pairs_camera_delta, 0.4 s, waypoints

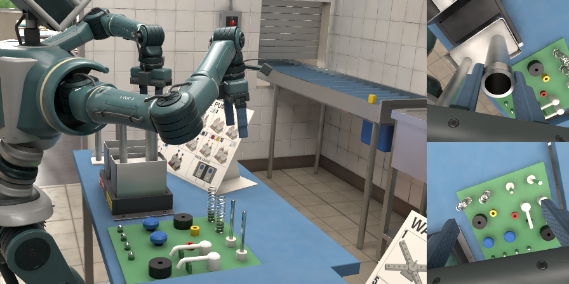R 56 -38 1235, 11 94 32, 24 29 -93, 101. L -178 -92 1456, -3 96 27, 90 14 -40, 35. Base. Camera 623, 4 -96 -28

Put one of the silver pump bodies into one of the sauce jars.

R: position x=+0 y=+0 z=+0 | L: position x=-2 y=+59 z=+17 rotation rx=+0.0 ry=-0.1 rz=+0.3 grip=-11
